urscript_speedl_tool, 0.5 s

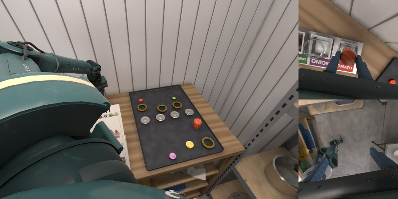R 339 197 -357, 0 100 0, 35 0 -94, 110. L -296 529 625, -16 97 21, 81 0 59, 41. Base. Head 50 42. Camera 634, 0 67 74, 100 0 0

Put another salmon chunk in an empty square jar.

speedl(in_tool([0.000, 0.000, 0.000, 0.00, 0.00, 0.00]), a=5) # right
rq_move(0) # right
speedl(in_tool([-0.001, -0.001, 0.002, 0.00, 0.00, 0.00]), a=5) # left
rq_move(112) # left
set_base([0.000, 0.000, 0.000])
set_head([0.00, 0.00])
